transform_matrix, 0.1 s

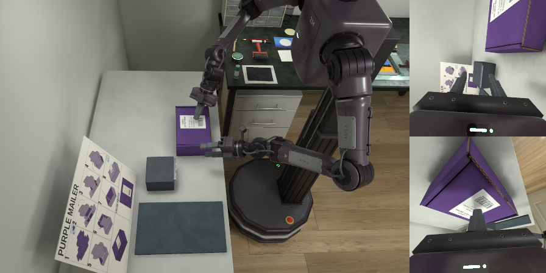R 481 -28 99, 32 48 -82, -83 56 0, 0. L 451 187 144, 92 -19 -35, -36 -1 -93, 50. Base. Camera 538 900 1157, -7 -61 -79, -100 4 5
right matrix: -0.454 -0.831 0.321 0.481 -0.682 0.556 0.475 -0.028 -0.574 -0.003 -0.819 0.099; gripper: 0.000
left matrix: -0.171 -0.358 0.918 0.451 -0.982 -0.011 -0.187 0.187 0.077 -0.934 -0.349 0.144; gripper: 0.050
base: 0.000 0.000 0.000

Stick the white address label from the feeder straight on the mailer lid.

right matrix: -0.454 -0.831 0.320 0.459 -0.681 0.556 0.477 -0.027 -0.575 -0.001 -0.818 0.092
left matrix: -0.169 -0.371 0.913 0.469 -0.982 -0.012 -0.187 0.211 0.080 -0.929 -0.363 0.147
